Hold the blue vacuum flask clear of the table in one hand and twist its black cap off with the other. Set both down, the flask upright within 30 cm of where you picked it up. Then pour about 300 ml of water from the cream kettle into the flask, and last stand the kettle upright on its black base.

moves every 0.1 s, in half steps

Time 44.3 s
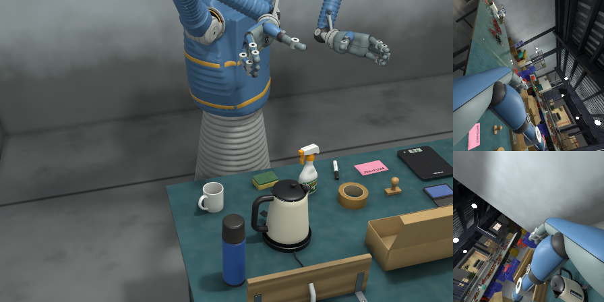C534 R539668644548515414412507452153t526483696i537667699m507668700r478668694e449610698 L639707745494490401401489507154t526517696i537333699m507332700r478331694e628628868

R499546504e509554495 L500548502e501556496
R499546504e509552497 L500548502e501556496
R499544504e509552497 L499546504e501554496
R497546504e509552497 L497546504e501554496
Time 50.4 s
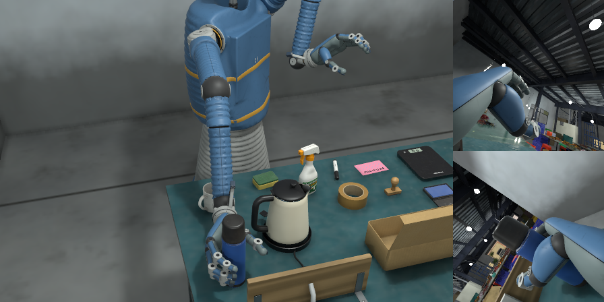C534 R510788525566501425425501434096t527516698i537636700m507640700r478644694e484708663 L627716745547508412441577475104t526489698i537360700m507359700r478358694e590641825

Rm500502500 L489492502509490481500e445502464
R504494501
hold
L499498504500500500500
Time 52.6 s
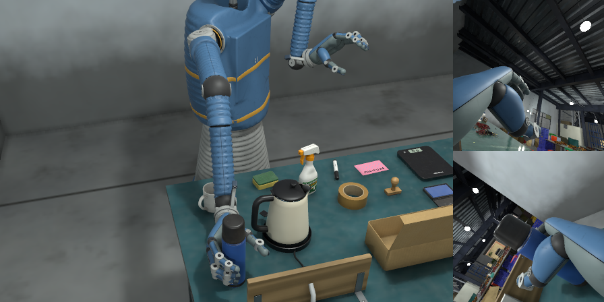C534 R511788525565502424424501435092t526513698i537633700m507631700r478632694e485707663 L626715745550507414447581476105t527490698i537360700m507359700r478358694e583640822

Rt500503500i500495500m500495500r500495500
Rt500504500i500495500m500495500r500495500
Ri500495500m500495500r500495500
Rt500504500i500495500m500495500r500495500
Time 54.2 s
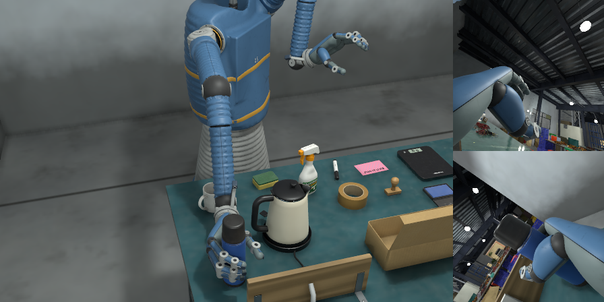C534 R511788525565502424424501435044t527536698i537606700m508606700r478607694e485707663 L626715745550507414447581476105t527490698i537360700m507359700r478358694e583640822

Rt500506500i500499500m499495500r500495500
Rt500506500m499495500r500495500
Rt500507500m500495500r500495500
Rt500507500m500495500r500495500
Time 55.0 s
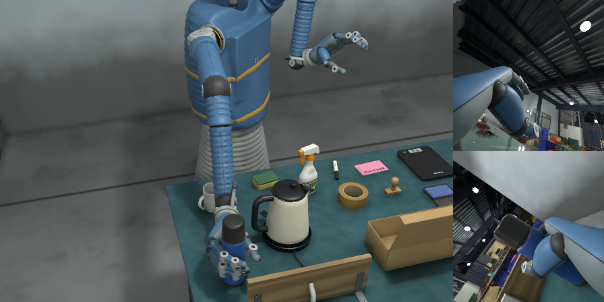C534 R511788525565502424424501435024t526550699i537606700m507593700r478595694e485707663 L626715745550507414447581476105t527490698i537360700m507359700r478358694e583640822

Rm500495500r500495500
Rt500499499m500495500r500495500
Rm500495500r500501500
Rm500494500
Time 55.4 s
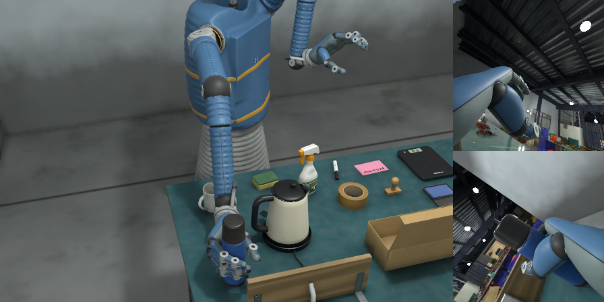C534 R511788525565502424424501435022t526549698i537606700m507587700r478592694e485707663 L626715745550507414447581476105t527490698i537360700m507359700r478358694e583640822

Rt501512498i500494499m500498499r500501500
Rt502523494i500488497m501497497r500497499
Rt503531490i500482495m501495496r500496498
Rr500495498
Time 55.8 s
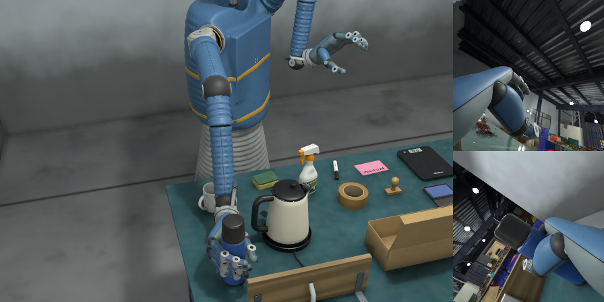C534 R511788525565502424424501435004t528560695i537599698m508582697r478591693e485707663 L626715745550507414447581476105t527490698i537360700m507359700r478358694e583640822

Rt502521493
Rt501519494i500490497
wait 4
R499492504
hold
hold
R499486504 L496498501510498504500e506488513
R499474504 L492498497521498506500e518470538
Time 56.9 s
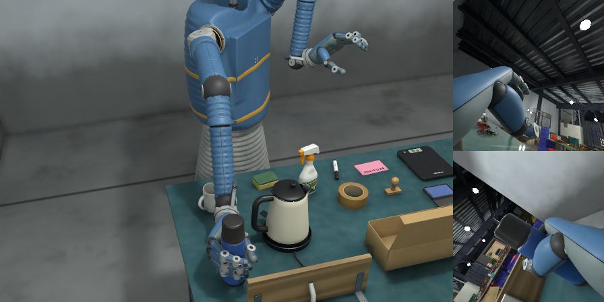C534 R511788525565502424424501435003t527559695i537596696m508580696r478590692e485707663 L625715745551510414446581478105t527490698i537360700m507359700r478358694e583640822

R499452506 L490496490539498509500e526444571
R501430508500498502500 L486496485551500511500e513424591
R502402514500494502500i500493499m500499499r500497499 L483496483559504512500e487408601
R503382519497492504500e488416508 L477496482561508512500e485412609
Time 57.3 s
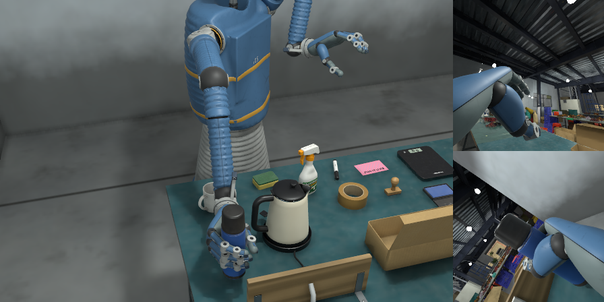C534 R511776526566501425425501434003t527559695i537597697m508580695r478589692e482698663 L624717742550537422441581501105t527490698i537360700m507360700r478359694e585628836

R504364525495490503500e496404513 L473494481559514510500e499424615
R507356532493486505500e497400520 L472494483558520508500e499434613
R515350541491482505500e490398525 L472494483554528505500
R520350552489480506500 L470492485553534501500
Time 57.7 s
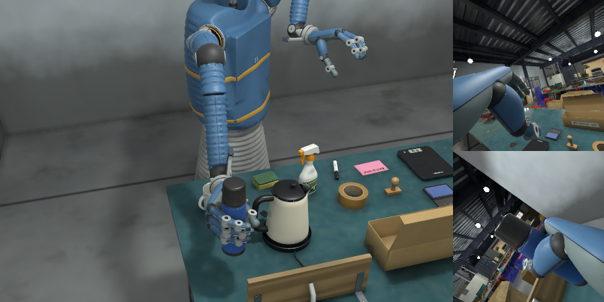C534 R513753532572501431431497428003t527559695i537598697m508580695r478589692e480677667 L619719738540564434440572534105t527490698i537360700m507360700r478359694e583615855

R527356568487476506500 L464488484549540498500
R535364581483472507500 L464486486545544498500
R545376593481468507500e494424534 L466484488539548495500
R552390602480466509500e502436533 L467484488534550492500
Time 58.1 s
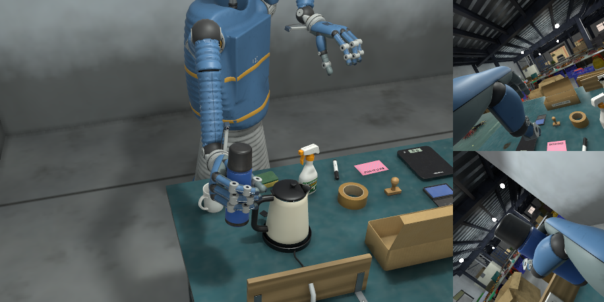C534 R519731546582499442443487419003t527559695i537598697m508580695r478589692e477658674 L612719735525580446455559567105t527490698i537360700m507360700r478359694e580608871

R560408612480462509500e505448529 L467482490526554488500
R565426619480460509500e506462523 L467482492522556488500
R570450626478458508500e510480514 L466480494517556485500
R573468630478456508500e517494505 L468480495513558484500
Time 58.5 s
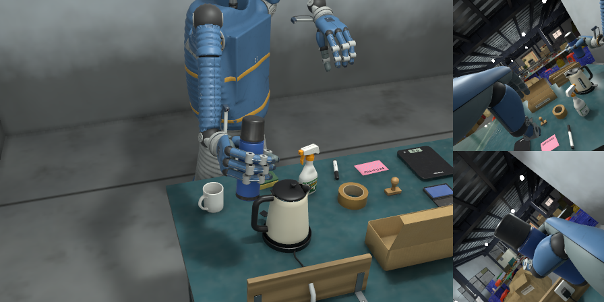C534 R531720567592499461462475411003t527559695i537598697m508580695r478589692e479647681 L606717733516587453485549586105t527490698i537360700m507360700r478359694e588609881

R576484635476456510500 L468482497509558483500
R578492637478454510500 L470480497505558483500
R582494640478454510500 L471480501501558480500
R580494639478452510500 L473480502499558480500
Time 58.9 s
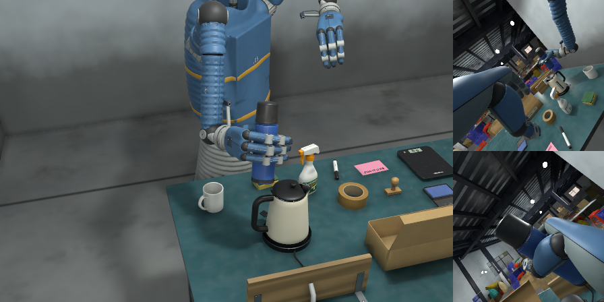C534 R545719591599502483485462409003t527559695i537598697m508580695r478589692e483645683 L600714732510588453522544587105t527490698i537360700m507360700r478359694e606619889

R580494639478454510500e548512502 L475480504498558477500
R582496640478454510500 L477480504496558477500
R582500640480454511500 L479480505492556476500
R584502640480456511500 L481480507492556476500
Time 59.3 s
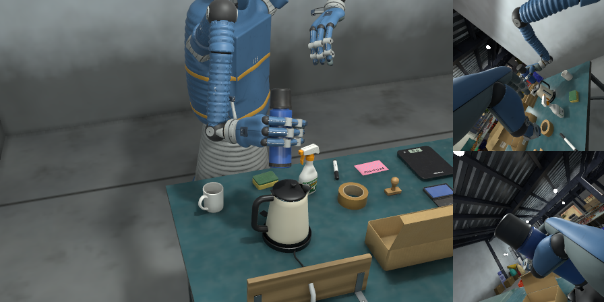C534 R559720615599507507510451413003t527559695i537598697m508580695r478589692e491644686 L595711732508586450557538573105t527490698i537360700m507360700r478359694e625637893

R584506640480458511500e549506512 L483480507490554474500
R584510640482460511500e517500507 L483480507490554474500
R584512640482462509500e513500506 L483482507491552472500
R582514640482464509500 L483482507491552470500
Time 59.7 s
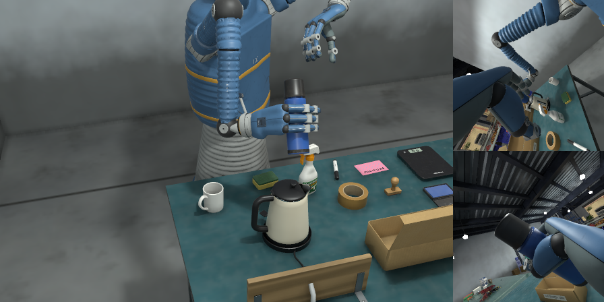C534 R571722637596513524528444422003t527559695i537598697m508580695r478589692e495642688 L593708733506583445580529552105t527490698i537360700m507360700r478359694e637653890

R582518640482464509500e533500510 L484482509492550466500
R586518640484464511500e534500512 L486484510492550464500
R586518638484466511500t501520494m500499499r501497499e542498517 L490484510492548462500
R582518636484468509500e564498529 L490486509495546461500
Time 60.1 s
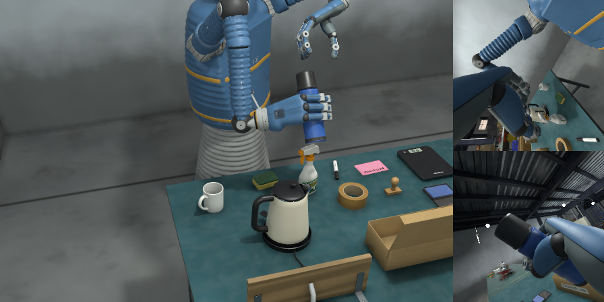C534 R587727664588522542546438436003t527559695i537598697m508579695r479589692e500641691 L590705734506578438597509520105t527490698i537360700m507360700r478359694e639659884

R579520633486472510500 L492486509495542459500
R575522631488478508500 L494484509496542455500
R570524626493484507500 L496482511498540453500
R567526621495488505500 L496482511501538449500
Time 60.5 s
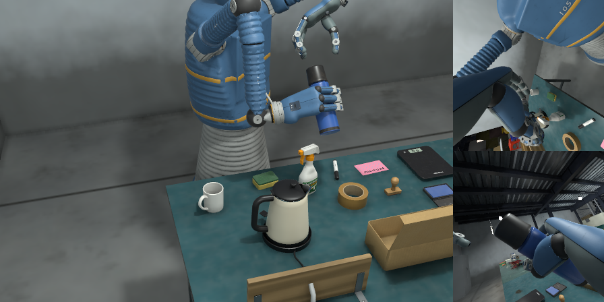C534 R600731686582528551555437446003t527559695i537598697m508579694r479589692e511640697 L590702735509574434598483495105t527490698i537360700m507360700r478359694e636656877

R565528619495492503500 L498484512503534448500
R564528614495494503500e570520532 L500482510503530446500
R559528607 L502484511504524454500
R554524599497494504500 L502486511504518462500
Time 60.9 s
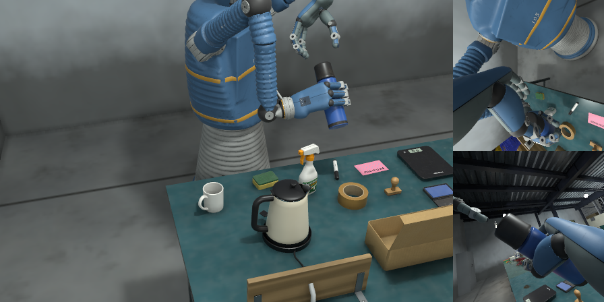C534 R611736704580529552557436448003t527559695i537598697m508579694r479589692e521642703 L591700736519571432587456477105t527490698i537360700m507360700r478359694e629647872

R540518576 L503492509504510476500
R527510553498496502500 L501494504
R513504529
L498498502500500500500
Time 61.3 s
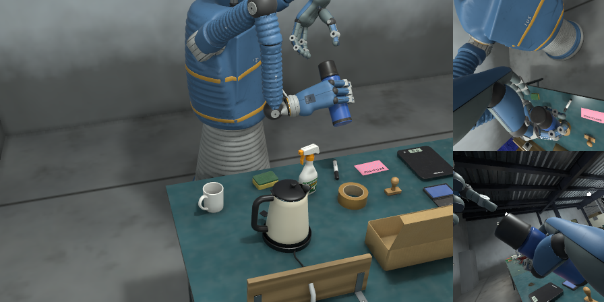C534 R616739713579529554558436449003t527559695i537598697m508579694r479589692e527643705 L591699736522571433582450474105t527490698i537360700m507360700r478359694e626643870

hold
hold
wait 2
R500494502497500504500 L499496504
hold
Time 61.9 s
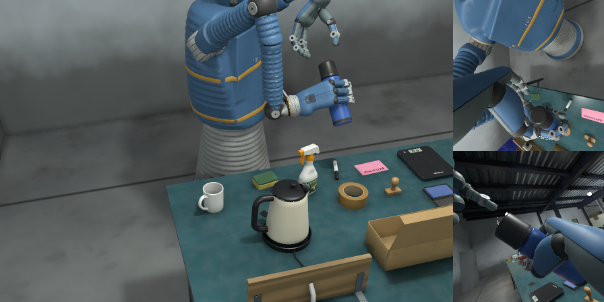C534 R616739713579529554558436450003t527559695i537598697m508579694r479589692e527643706 L591699736522571433582450474105t527490698i537360700m507360700r478359694e626643870

L501496504
R497496504
hold
hold
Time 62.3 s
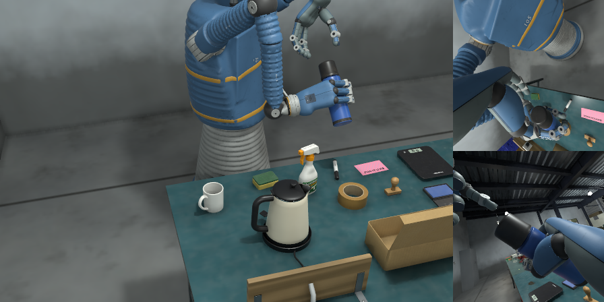C534 R616739713579530554559436450003t527559695i537598697m508579694r479589692e527643706 L592699736522571433582450474105t527490698i537360700m507360700r478359694e626643871

hold
L503508496t500498500i500503500m500503500r500503500
L509520485t500497500i500502500m500501500r500504500
L517540470t500488500i500507500m500504500
L523550461t500498500i500501500m500501500
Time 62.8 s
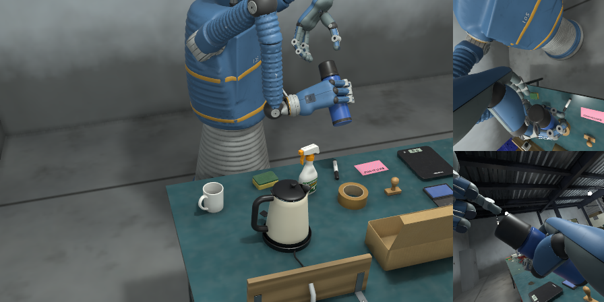C534 R616739713579530554559436450003t527559695i537598697m508579694r479589692e527643706 L594703733521571433582450474095t527484698i537364700m507362700r478362694e627645868

L524554457t500490500i500507500m500505500
L521550459t500505500i500498500m500501500
L514542464
L512536467m500498500
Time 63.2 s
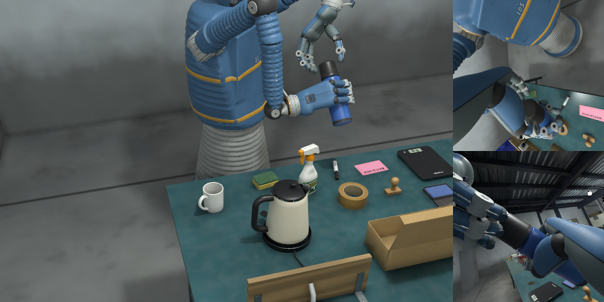C534 R616739713579530554559436450003t527559695i537598697m508579694r479589692e527643706 L597713725521571433583450473097t527486698i537364700m507364700r478362694e627650862

L508528475
L507522481
L504510490
hold
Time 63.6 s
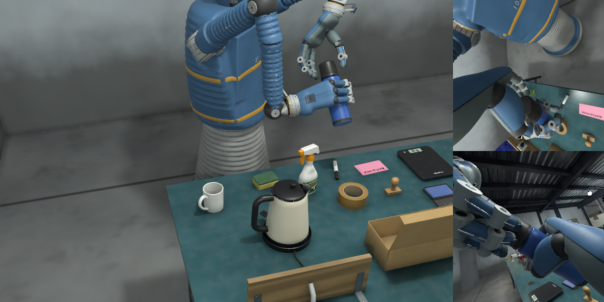C534 R616739713579530554559436450003t527559695i537598697m508579694r479589692e527643706 L599717721522571433582450474098t527487698i537363700m507363700r478362694e627652858

hold
hold
hold
Lt500497500i500504500m500504500r500504500
Lt500496500i500505500m500505500r500505500
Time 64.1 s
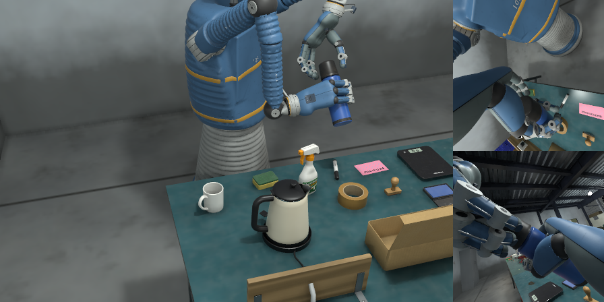C534 R616739713579530554559436450003t527559695i537598697m508579694r479589692e527643706 L599717722522571433582450474098t527487698i537364700m507364700r478363694e627652858

Lm500505500r500505500
Lt500497500i500505500m500505500r500505500
Lt500497500i500505500m500505500r500505500
Lt500497500i500505500m500505500r500505500
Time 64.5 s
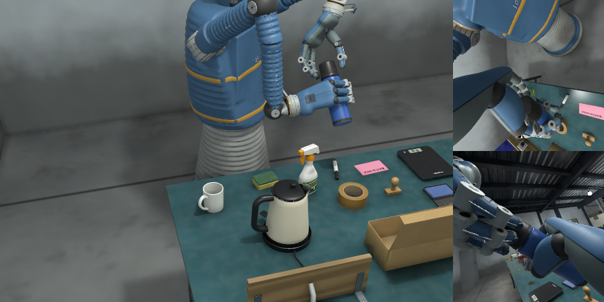C534 R616739713579530554559436450003t527559695i537598697m508579694r479589692e527643706 L599717722522571433582450474087t527483698i537371700m507370700r478370694e627652858

Lt500497500i500505500m500505500r500505500
Lt500496500i500505500m500505500r500505500
Lt500496500i500505500m500505500r500505500
Lt499496500i500505500m500505500r500505500
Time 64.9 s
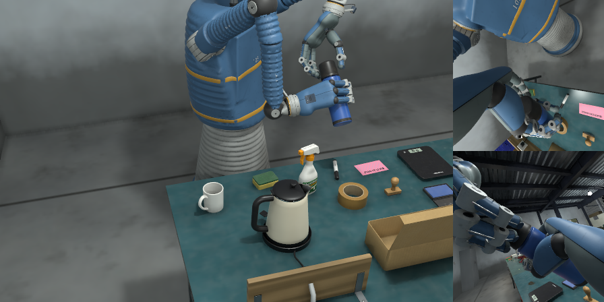C534 R616739713579530554559436450003t527559695i537598697m508579694r479589692e527643706 L599717722522571433582450474076t527479698i537377700m507377700r478376694e627652858

Lt499496500i500505500m500505500r500505500
Lt500495500i500505500m500505500r500505500
Lt500495500i500505500m499500500r500505500
Lt500495500i500501500m500499500r500505500
